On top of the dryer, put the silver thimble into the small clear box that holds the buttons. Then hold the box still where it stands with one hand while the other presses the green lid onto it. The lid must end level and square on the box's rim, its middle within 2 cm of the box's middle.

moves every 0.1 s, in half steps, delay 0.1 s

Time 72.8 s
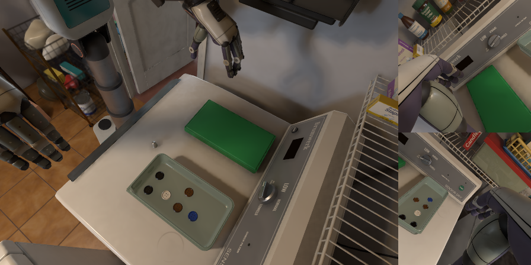C559 R441572291500600500583500444093t515490622i521603619m504605623r487605619l472601598e347561301 L514587353500600500417500556093t515510622i521397619m504395623r487394619l472399598e506590430

hold
R503506505t500504500i500497501m500496500r500496500l500498501
R509516512500502500500t500507500i500494502m500493500r500493500l500495503
R517526523500504500500t500510500i500491503m500490500r500490500l500493504
R523536530500504500500t500510500i500490503m500489500r500490500l500494503
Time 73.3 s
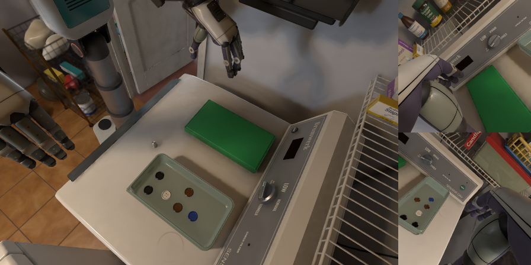C559 R443575293500600500582500443089t515496622i521599620m504600623r488600620l472598600e348562301 L514587352500600500417500556093t515510622i521397619m504395623r487394619l472398598e506590430

R529548537500506500500t500511500i500489502m500489500r500490500l501493503
R532558544500506500500t500511500i500489501m500489500r500489500l501492503 L498498502
R538564551500506500500t500510500i500489501m500489500r500489500l501491503
R541568554500508500500t500507500i500490500m500489500r500489500l500491503
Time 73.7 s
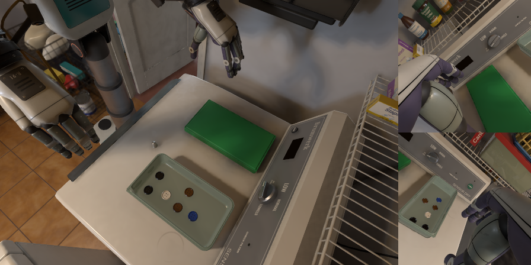C559 R450586302500600500580500440062t515509622i521585623m504586623r488586620l472589604e355571300 L514587353500600500417500556093t515510622i521397619m504395623r487394619l472398598e506590430

R541570554500508500500t500506500i500489500m500489500r500490500l500490502
R541570554500508500500t500505500i500491500m500495500l500490502
R540570552500508498500t500506500i500496500m500495500r500495500l500492501
R540572550500508498500t500507500i500497500m500496500r500496500l500498500
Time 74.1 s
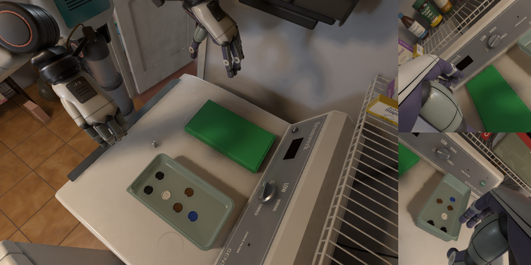C559 R460604315500600500575500434041t515517622i521573623m504575623r488575620l472575608e370588303 L514587353500600500417500556093t515510622i521397619m504395623r487394619l472398598e506590430

R535578547500506500500t500497500i500497500m500499500l500498500
R532580544500506500500t501510497i500491499m500495499
R529578539t500502500i500500499m500499500
R523572532500502500500t500502500i500501500
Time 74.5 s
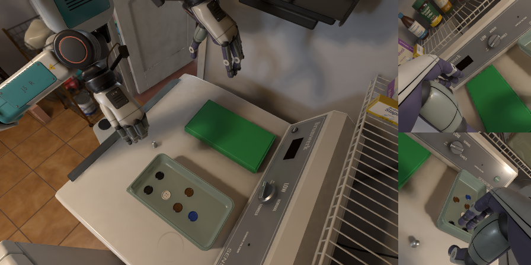C559 R467620324500600500572500431031t516523621i521567623m504571623r488572620l472574607e377598307 L514587353500600500417500556093t515510622i521397619m504395623r487394619l472399598e506590430

R518562525t500510498i500497499m500497499
R512552518t500501500i500502500m500501500
R507540513m500501500
R504526509i500504501
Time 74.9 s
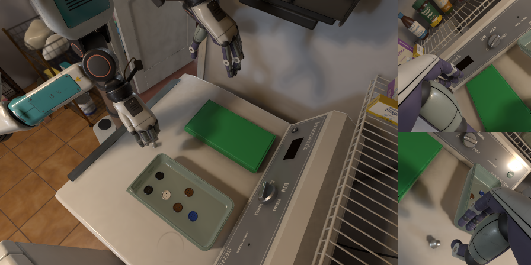C559 R471633329500600500572500431027t515527621i521568622m504570622r488572620l472573608e379605313 L514587353500600500417500556093t515510622i521397619m504395623r487394619l472398598e506590430

R503514503
hold
hold
hold
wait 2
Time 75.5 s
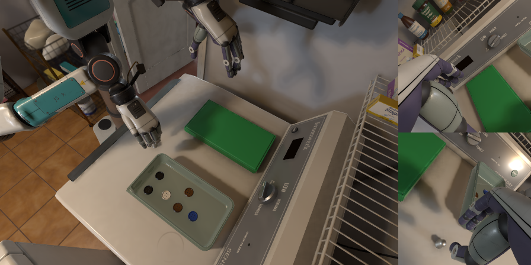C559 R471636329500600500572500431032t515524622i521571623m504571623r488572620l472573607e379607314 L514587353500600500417500556093t515510622i521397619m504395623r487394619l472399598e506590430

R498498500
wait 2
R500502500
R498516502
R498534502
R498548502
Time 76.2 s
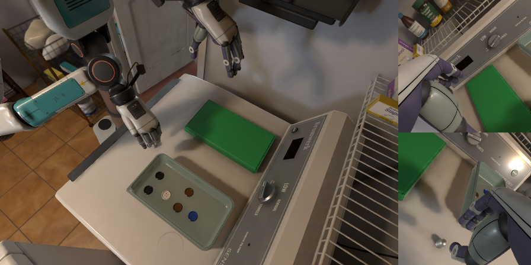C559 R471638329500600500572500431032t515524622i521571623m504571623r488572620l472573608e378608315 L514587353500600500417500556093t515510622i521397619m504395623r487394619l472399598e506590430

R497554505e486508509
R497550505
R498540502t500502500i500498500m500499500r500497500l500498500
R498528502t500503500i500497500m500499500
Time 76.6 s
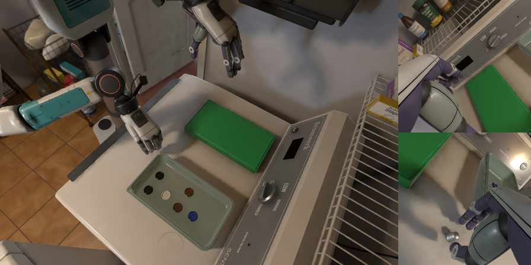C559 R471649330500600500572500431032t515524622i521571623m504571623r488572620l472573608e375610317 L514587353500600500417500556093t515510622i521397619m504395623r487394619l472398598e506590430

R500516500t501510498i500494499m500498500
Rt500501500i500499500
hold
Rt499496501
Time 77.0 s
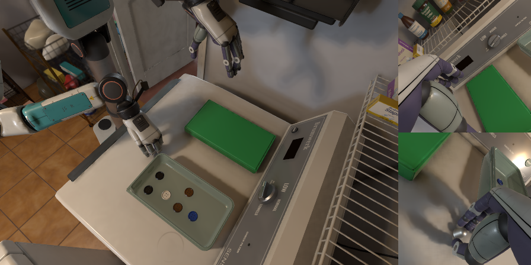C559 R471653330500600500572500431022t516530621i521566623m504569623r488569620l472571607e375611318 L514587353500600500417500556093t515510622i521397619m504395623r487394619l472399598e506590430

hold
Rt500501500i500497500m500499500r500497500l500496500
Rt500504500i500494499m500496500r500494500l500493500
Ri500493499m500496500r500494500
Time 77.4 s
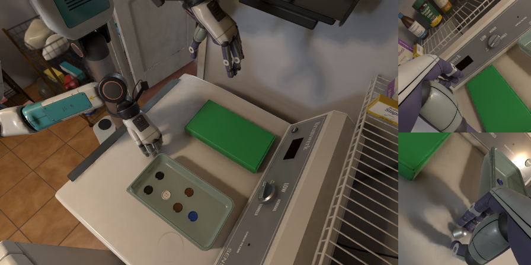C559 R471653330500600500572500431025t515527622i521567623m504568623r488567620l472569608e375611318 L514587353500600500417500556093t515510622i521397619m504395623r487394619l472399598e506590430

Rt500504500i500495499m500496500r500494500l500495500
Rt500504500i500498500m500496500r500494500l500496500
Rt500504500i500499500m500496500r500494500l500496500
Rt500504500i500499500m500496500r500494500
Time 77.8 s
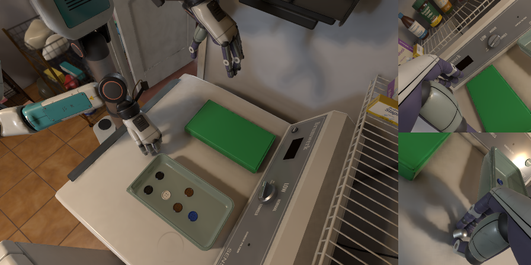C559 R471653330500600500572500431015t515532622i521561622m504563623r488559620l472562608e375611318 L514587353500600500417500556093t515510622i521397619m504395623r487394619l472398598e506590430

Rt500504500i500498499m500496500r500494500l501497500
Rt500499500i500502500m500496500r500495500l501497500
Rm500496500l500497500
Ri500504501m500495500l500496500
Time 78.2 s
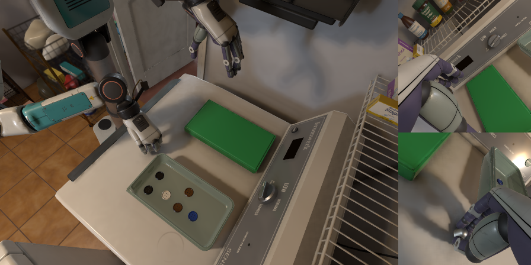C559 R471653330500600500572500431011t515534622i521562622m504558623r488552620l473559608e375611318 L514587353500600500417500556093t515510622i521397619m504395623r487394619l472399598e506590430

Rm500495500l500496499
Rm500495500
Rt500505499i500498500m500500499r500503500l500501500
Rt500507498i500497499
